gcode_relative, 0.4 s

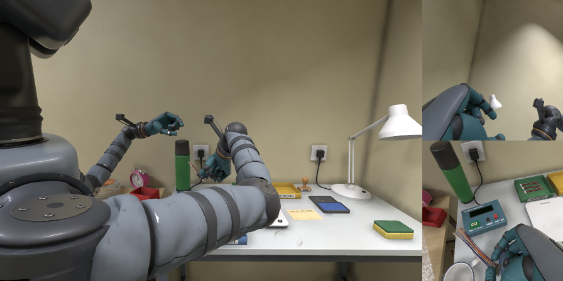R 493 109 204, -49 46 -74, 87 35 -36, 4, tips 18 33 107, 18 59 108, 6 45 64, -10 42 57, -21 41 52. L 492 232 363, 15 -95 -29, -69 11 -72, 14, tips 15 -26 124, 15 -67 126, 6 -44 74, -10 -40 66, -21 -39 60. Camera 54 -381 471, 69 70 -20, 71 -70 0

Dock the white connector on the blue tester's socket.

T1 G91 G1 X-5.0 Y9.3 Z21.1 A6.4 B1.5 C6.5 S0.0
T2 G91 G1 X10.6 Y-10.6 Z-46.4 A5.7 B2.7 C-14.3 S13.9
